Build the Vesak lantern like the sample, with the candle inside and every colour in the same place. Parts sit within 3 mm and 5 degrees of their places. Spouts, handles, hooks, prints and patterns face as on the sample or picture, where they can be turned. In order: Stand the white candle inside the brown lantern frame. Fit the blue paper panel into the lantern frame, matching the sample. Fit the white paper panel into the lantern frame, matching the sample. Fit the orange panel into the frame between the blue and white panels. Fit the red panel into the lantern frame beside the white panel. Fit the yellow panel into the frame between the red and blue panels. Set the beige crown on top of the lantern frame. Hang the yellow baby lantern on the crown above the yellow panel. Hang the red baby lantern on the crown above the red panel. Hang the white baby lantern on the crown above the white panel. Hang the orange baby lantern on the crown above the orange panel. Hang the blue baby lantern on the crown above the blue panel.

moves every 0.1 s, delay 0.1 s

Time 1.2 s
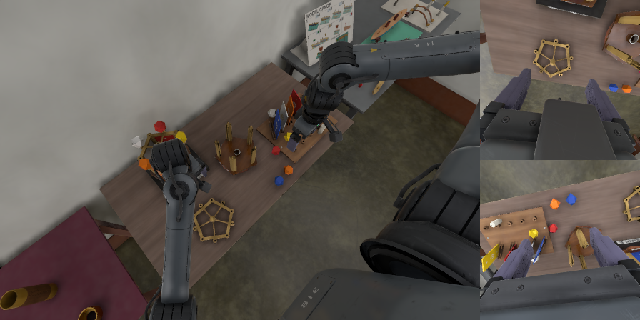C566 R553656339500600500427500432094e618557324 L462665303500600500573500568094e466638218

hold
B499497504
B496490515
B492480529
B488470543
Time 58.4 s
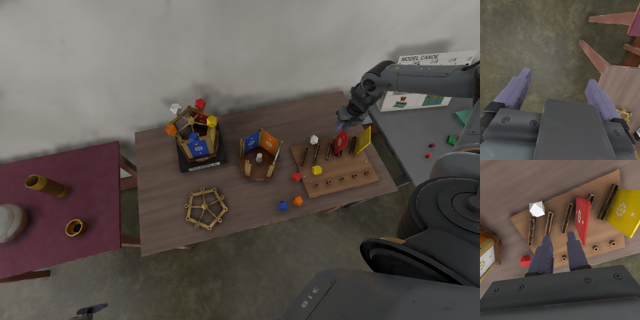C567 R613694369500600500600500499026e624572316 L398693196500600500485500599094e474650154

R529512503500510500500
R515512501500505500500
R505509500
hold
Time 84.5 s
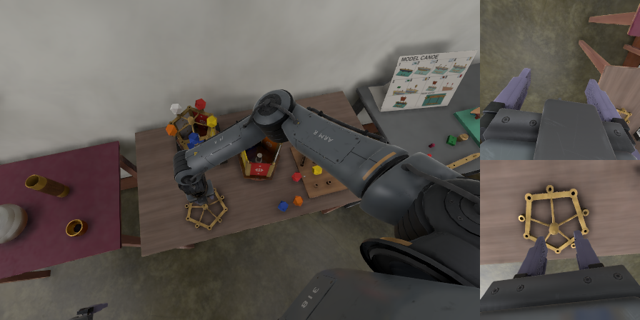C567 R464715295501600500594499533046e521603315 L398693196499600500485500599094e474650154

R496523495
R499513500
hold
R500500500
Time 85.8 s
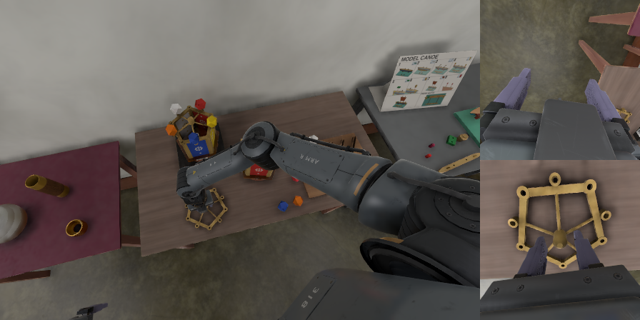C567 R462732293500600500594500534046e517613304 L398693196500600500485500599094e474650154

hold
hold
R500500501500500500474
R500500500
hold
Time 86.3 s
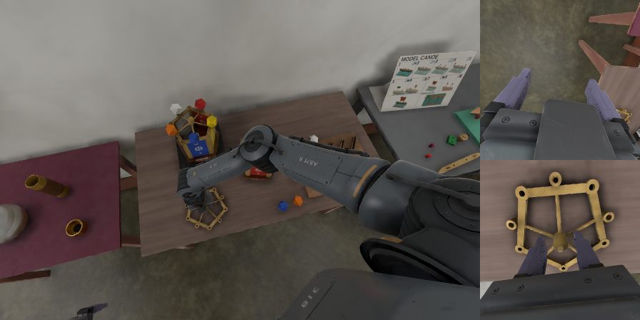C567 R462732293500600500594500534046e517613304 L398693196500600500485500599094e474650154

hold
hold
hold
R500499500
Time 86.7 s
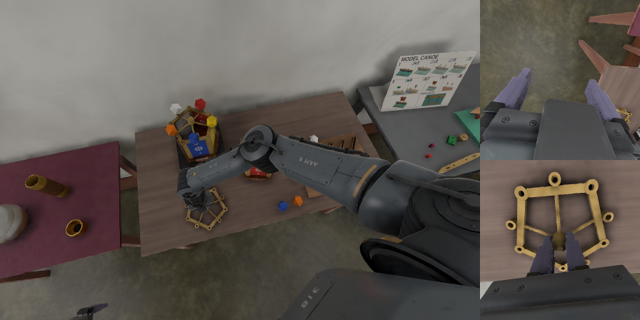C567 R462732293500600500594500534022e517613304 L398693196500600500485500599094e474650154

R500495500
R500488501500500500497
R500480501
R500475501
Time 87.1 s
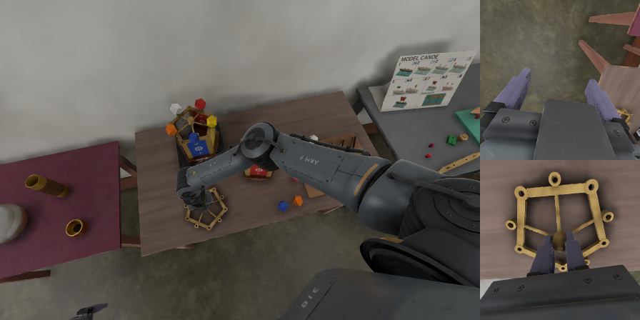C567 R462729293500600500594500534022e518610307 L398693196500600500485500599094e474650154

R500478500
R500486500
R500493499
hold
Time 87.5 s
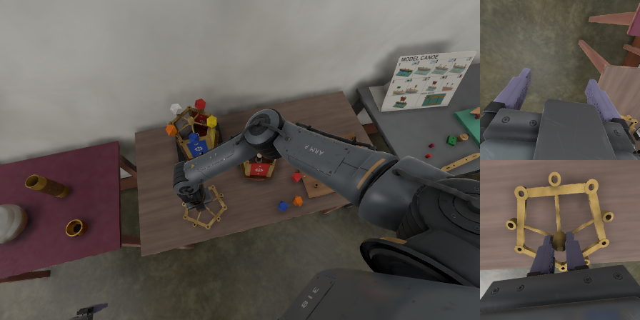C567 R462721293500600500594500534022e519607311 L398693196500600500485500599094e474650154

hold
hold
R500493500
R501484501
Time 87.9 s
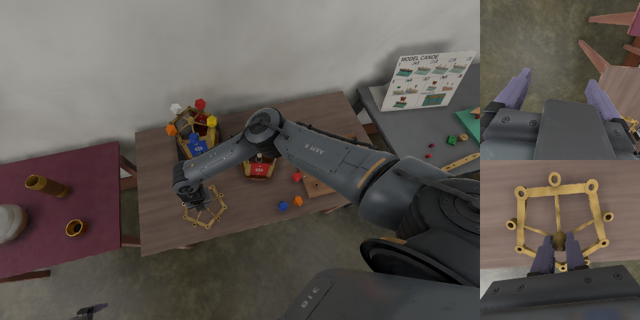C567 R462719293500600500594500534022e519606311 L398693196500600500485500599094e474650154

R502471503e506481516
R504460504e508475520
R508453507500499500500e513472523
R513452511500498500500
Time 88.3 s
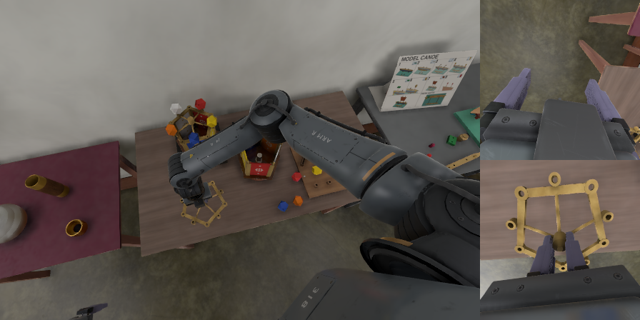C567 R464703295500600501594500535022e523596320 L398693196500600500485500599094e474650154

R519454517500497500500
R525459522499496499500
R530467527499495499500
R534476531500495500500
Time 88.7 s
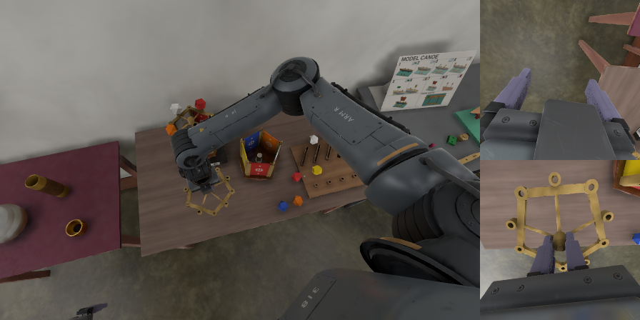C567 R475685304500600500592500540022e536585330 L398693196500600500485499599094e474650154

R538484533500495500500
R539490535500494499500
R539494536500494499500e542486510
R539495535500494500500e542488507
